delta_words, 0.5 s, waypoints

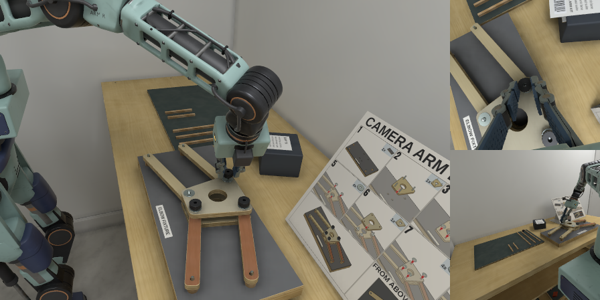R 31 435 605, -8 86 50, 99 0 16, 23. Base. Camera 541, 3 53 85, 100 -5 0

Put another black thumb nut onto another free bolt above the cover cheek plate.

R down 6 tipaway 0 close 9 B500500500
